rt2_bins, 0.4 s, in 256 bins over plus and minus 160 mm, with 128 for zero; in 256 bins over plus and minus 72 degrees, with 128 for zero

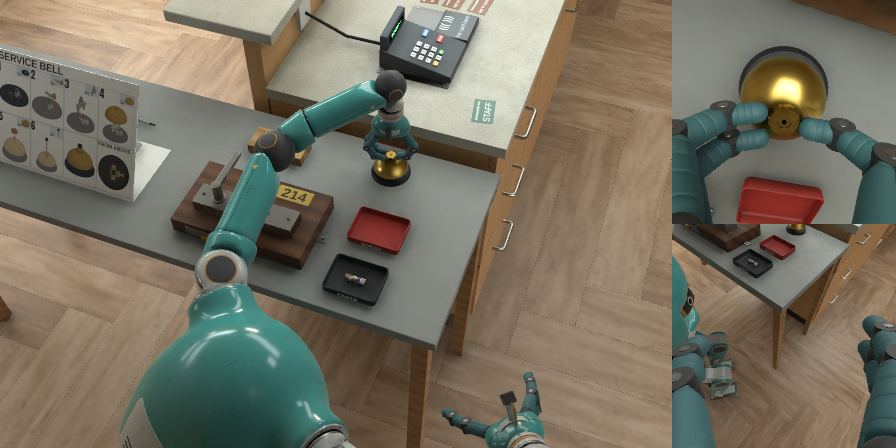R 344 -323 271, 28 78 -56, 96 -26 11, 126, tips 0 -75 146, 12 74 147, -12 74 147. L 638 386 56, 1 -1 -100, 73 -69 1, 23, tips 0 21 130, 12 -20 131, -12 -19 130. Base. Camera -147 -720 1520, 30 54 -79, 84 -54 -5

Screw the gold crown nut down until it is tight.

0 128 128 128 128 128 128 0 128 128 128 128 128 128 128 128 128 130 127 128 128 129 214 208 128 128 128 128 128 128 128 128 128 128 128 128
